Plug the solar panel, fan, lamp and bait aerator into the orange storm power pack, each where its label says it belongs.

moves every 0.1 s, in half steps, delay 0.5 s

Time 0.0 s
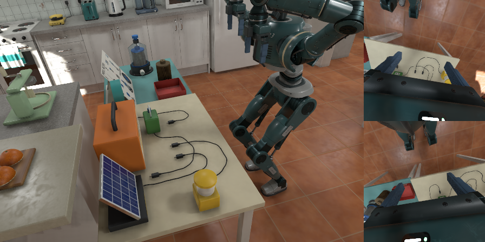C535 R558588556500600500524500403110e552547630 L564592484499600499524500403110e633556460

hold
B500501500
B501503500
B503506500
B504510500
B505513500
B507516500
B508519500
B509522500
B510524499
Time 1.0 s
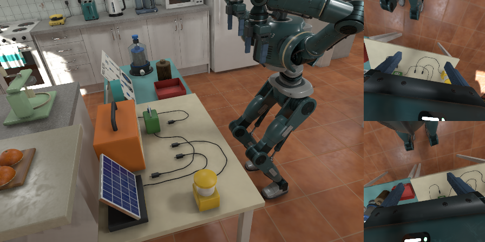C535 R557588555500600500524500403110e551547627 L564592482499600499524500403110e633556457

B511527499
B512530500
B513532500
B514533500
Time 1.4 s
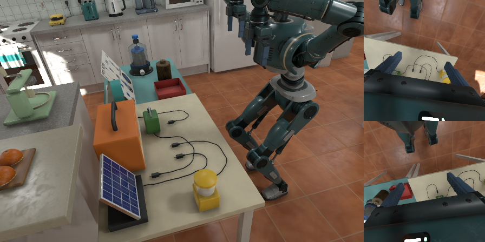C535 R556588547500600500524500403110e550547619 L563592474500600499524499403110e632556449

B514535499
B515537499
B516538500
B516539500
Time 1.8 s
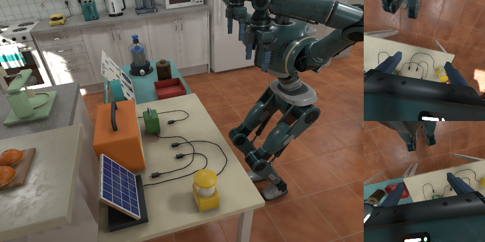C535 R555588537500600500524500403110e549547610 L561592464499600499524499403110e630556440

B517540500
B517541499
B517541500
B516541500
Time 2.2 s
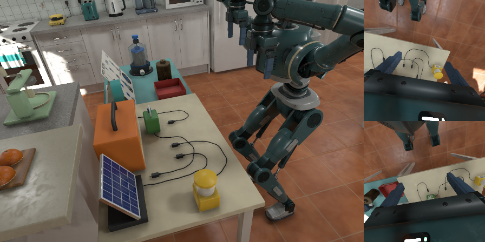C535 R552588519500600500524500403110e546547590 L559592446499600499524500403110e627556420

B517541500
B517540499
B516539499
B516538499
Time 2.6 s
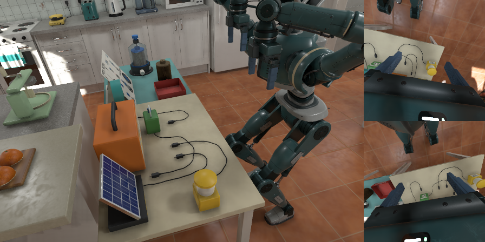C535 R549588500500600500524500403110e543547572 L556592428499600499524500403110e624556401

B515537500
B515536500
B514534500
B513532499
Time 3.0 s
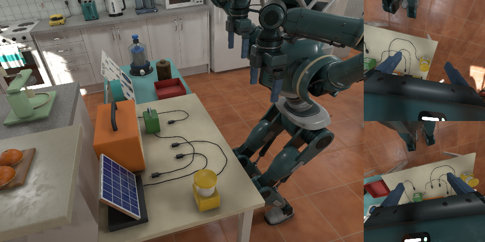C535 R546588482500600500524500403110e541547554 L553592409499600499524500403110e621556383

B512530499
B511528500
B510525500
B509522500
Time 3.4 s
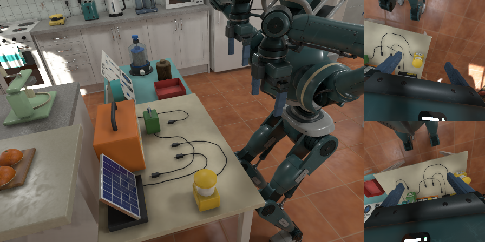C535 R544588466500600500524500403110e538547538 L550592393499600499524500403110e619556367

B508519500
B507516500
B506513500
B504510500
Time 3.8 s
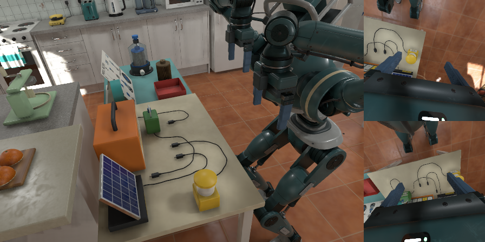C535 R542588453500600500524500403110e536547525 L548592380499600499524500403110e617556355

B503507500
B501504500
hold
hold
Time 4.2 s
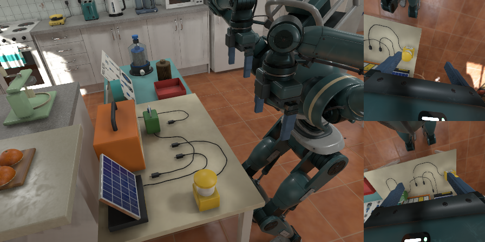C535 R541588445500600500524500403110e535547517 L547592372499600500524500403110e615556347

hold
hold
hold
R491514502499500502460
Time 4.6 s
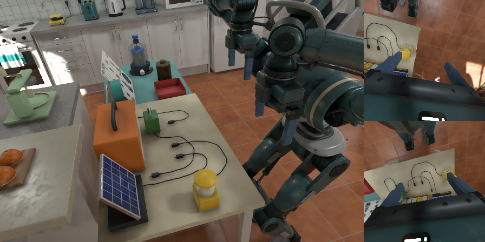C535 R540588442500600500524500403110e535547515 L546592369500600500524500403110e615556345

R481530503499500504460
R465552507498500508460
R452570508496500513460
R443584509496500515460e479520523
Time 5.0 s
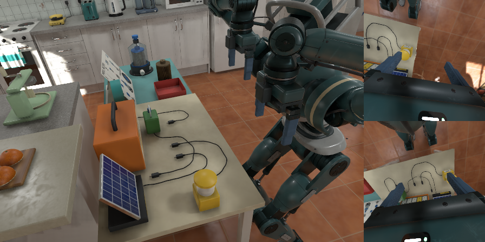C535 R540588442500600500524500403110e535547515 L547592369499600499524500403110e615556345

R441588511495500517460
R439590512495500517460
R437590510495502517467
R437590510495502517500
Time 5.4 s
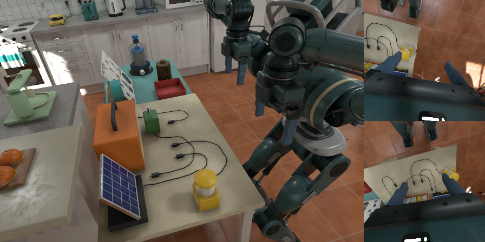C535 R535596443496600499524500403083e533549517 L547592369499600499524500403110e615556345

R439590510497500518500e481524507
R439590512497500518500
R439588510495500517500
R439590510495500519500
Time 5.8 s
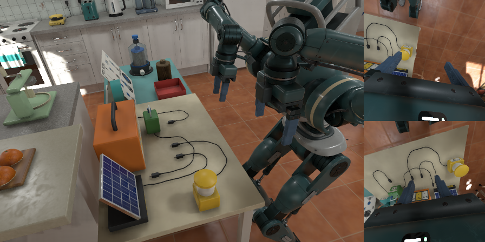C535 R521617445482598496523500403042e526556522 L547592369499600499524500403110e615556345

R439590510495500519500
R439590510495500517500e476536489
R439588510495502517500
R445578510496502515500
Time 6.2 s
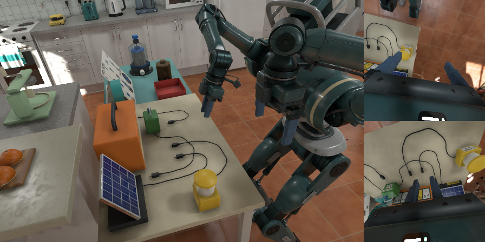C535 R508636447470595493523500403027e521562523 L547592369499600499524500403110e615557345

R454566508496500513500
R467544506497500510500
R479528502498500506500
R489514501
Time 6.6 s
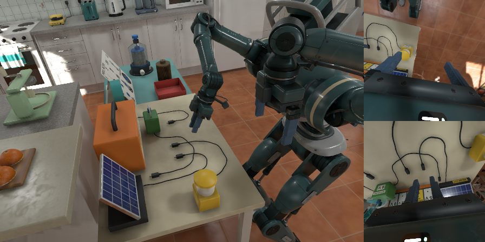C535 R497653450460591490523500403027e517568522 L547592369499600499524500403110e615556345

R496506501
hold
hold
R500500500
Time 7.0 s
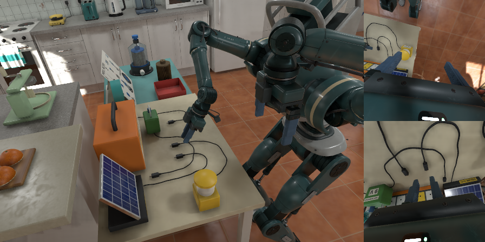C535 R488666451452587489523500403027e513577520 L546592369499600499524500403110e615556345

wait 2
R493512494
R487526488
R480546484
R476558481499500502500e481560480
R481562486e481566485
R488554492
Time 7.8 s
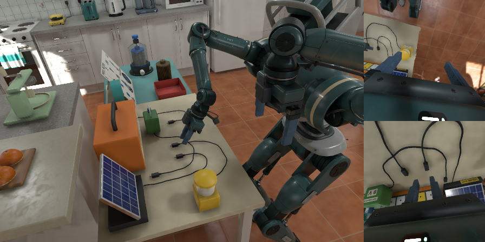C535 R487667451452587489523500403027e512578519 L547592369499600499524500403110e615556345

R493536496
R496520499500500500500
R498508501
R500504500
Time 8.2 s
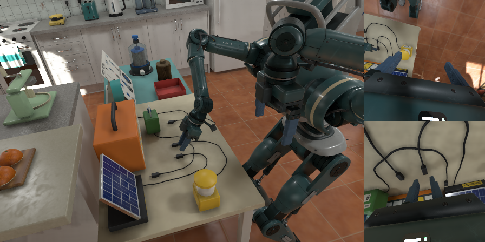C535 R483677448451587489523500403027e509588515 L547592369499600499524500403110e615556345

hold
R500500500500500500472
hold
hold
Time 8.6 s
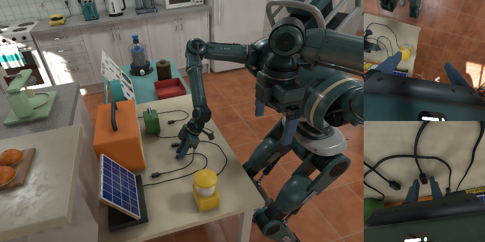C535 R481684447451587489523500403027e508592514 L547592369499600499524500403110e615556345

hold
hold
hold
hold
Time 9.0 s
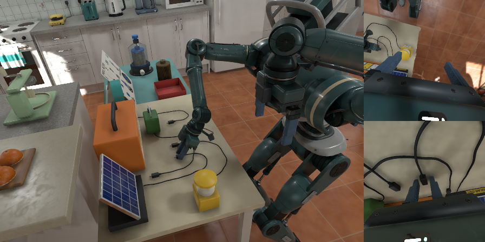C535 R481684447451587489523500403018e508592514 L547592369499600499524500403110e615556345

hold
R496484501
R487466503
R464450511
R438446522
R416456535
R403474542500502500500e500514544
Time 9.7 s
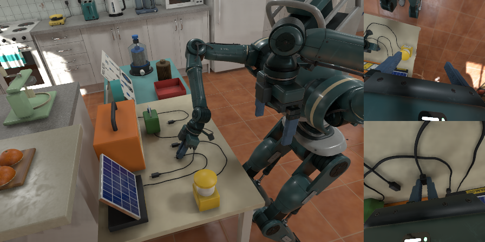C535 R481684447451587489523500403014e508592514 L547592369499600499524500403110e615556345

R407486537e497528532
R416494525
R442496507499500502500
R466498497
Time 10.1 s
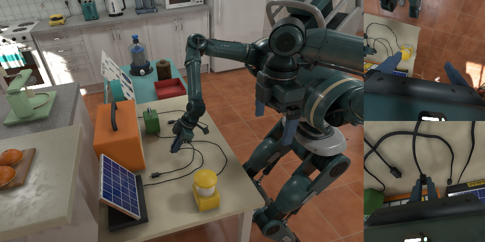C535 R472674450451587489523500403014e509587520 L547592369499600499524500403110e615556345

R485500496
R492500498
hold
hold
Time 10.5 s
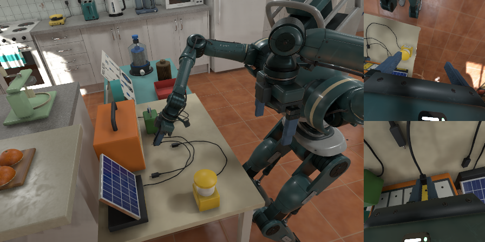C535 R455672457452587489522500402014e509591524 L546592369499600499524500403110e615557345

hold
R494498498
R486498498
R484500498
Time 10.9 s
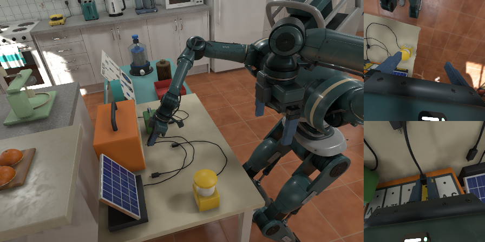C535 R450671456451586489522500402014e508592523 L547592369499600499524500403110e615557345

R484500498
R485500496
R482500497
R481500495
R478500496
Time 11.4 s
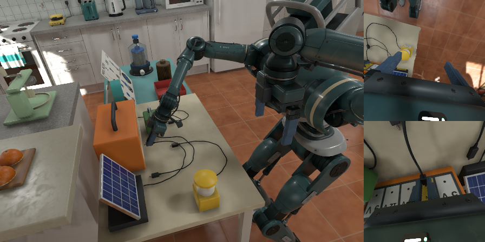C535 R449671456451587489522500402014e508593522 L547592369499600499524500403110e615557345

R478500496
R478500496
R483500495
hold
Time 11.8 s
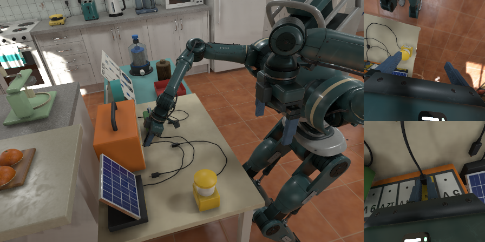C535 R446671456452587490522500402014e508594520 L547592369499600499524500403110e615557345

hold
R494500498
R502500501
R504500501
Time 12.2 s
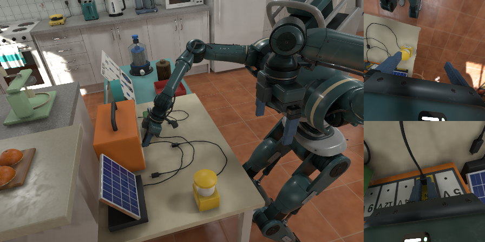C535 R445671455452587490522500402014e508595519 L547592369499600499524500403110e615557345

hold
hold
R504500499501500498514
hold
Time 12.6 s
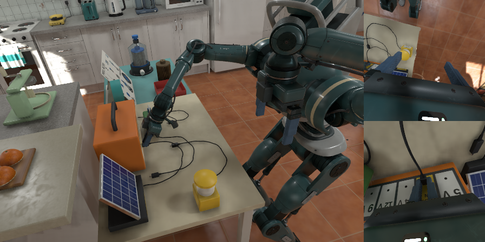C535 R445671455452587490522501402014e508594520 L547592369499600499524500403110e615557345

hold
R499498502
hold
hold
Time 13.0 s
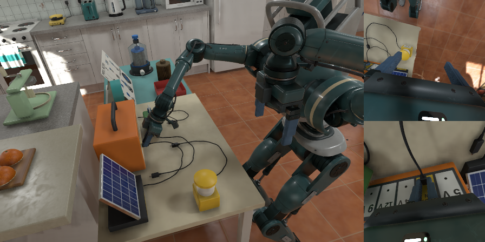C535 R445671455451586489522500402016e508594520 L546592369499600499524500403110e615557345

hold
R502486501
R506466502500500500540
R512440501499500502540
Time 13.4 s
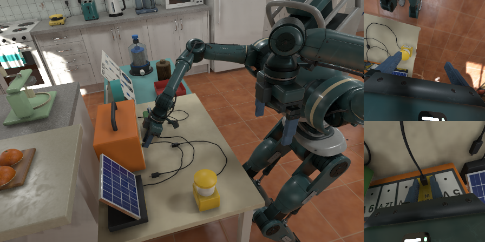C535 R446671455451587489522500402028e508594520 L547592369499600499524500403110e615557345

R516422502500500500540
R517406505500500500540
R518400511500500500540e520444526
R520408534500500500540e524448542
R517426559500498500540e529460562
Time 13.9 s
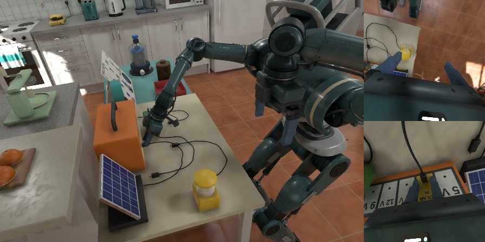C535 R446668456451587489522500402032e508592521 L546592369500600499524500403110e615557345

R512456584501498498533
R510480600501500498500
R508496606
R506500605
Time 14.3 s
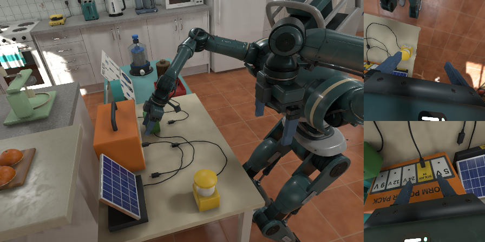C535 R450649457451586489522500402068e511582526 L546592369500600499524500403110e615556345

R506506607500500500500
R505516603
R505542588e535528562
R505566572
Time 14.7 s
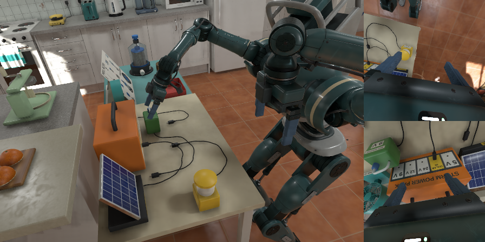C535 R453638476451587489522500403108e520578547 L546592369500600499524500403110e615557345

R506574547e514544533
R504570530e506546522
R502552515
R502532509
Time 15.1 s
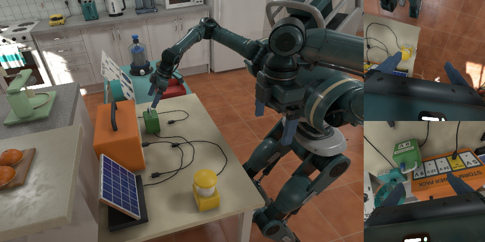C535 R454640495451586488523500403110e526582560 L547592369499600500524500403110e615557345

R501514502500498500500
R501506502
R499502502500500500500
hold
